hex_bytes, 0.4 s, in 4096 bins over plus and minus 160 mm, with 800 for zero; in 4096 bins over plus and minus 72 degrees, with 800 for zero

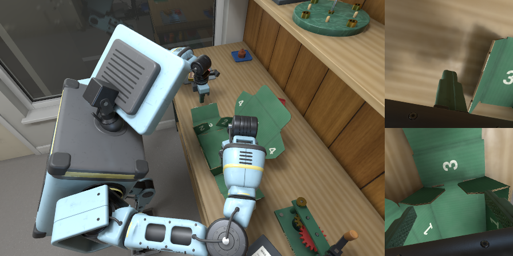R 138 703 427, 2 100 10, -95 5 -32, 107. L 17 756 806, 0 100 0, 26 0 -97, 0. Base. Camera 816, -3 77 64, 100 4 0

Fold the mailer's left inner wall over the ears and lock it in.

7F78078FE7FA80081B073800800800800800800FFF800800800
